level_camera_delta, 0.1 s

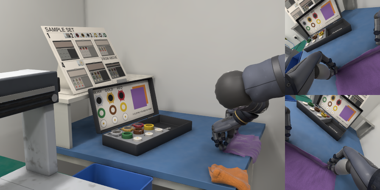R 385 406 1220, -9 99 -7, -88 -5 47, 0, tips 15 39 125, 25 50 126, 6 51 127, -10 43 56, -22 42 51. L 296 409 1049, 2 99 15, 88 5 -47, 0, tips 17 -41 125, 25 -52 126, 8 -50 126, -10 -43 56, -22 -42 51. Base. Camera 432, 0 20 98, 100 0 0

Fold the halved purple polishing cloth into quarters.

R500503499500499501500t500509495i499502500m500500497r500500502l501499501 L501502500501500501500t499493497i499500500m498498498r499500502l501501500 B500500500
